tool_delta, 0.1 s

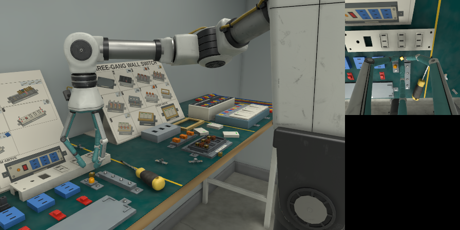R -214 316 662, 0 100 0, 92 0 38, 27, tips 0 -20 200, 17 10 200, -17 10 200. Base. Camera 359, 0 27 96, 100 -1 0

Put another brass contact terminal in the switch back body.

R500500516500500500500i500500500m500500500 B500500500
